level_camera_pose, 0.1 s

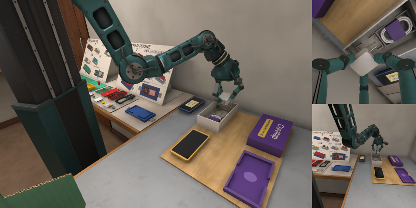R 259 325 623, 16 97 16, -92 9 39, 42, tips 0 -29 152, 26 15 153, -25 15 152. Base. Camera 1276, -4 48 87, 100 7 0
R565581406516597516408509539042t500500500i500500500m500500500 B500500500

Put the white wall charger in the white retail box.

R564582406516597517408508539027t500506498i492495497m508495497
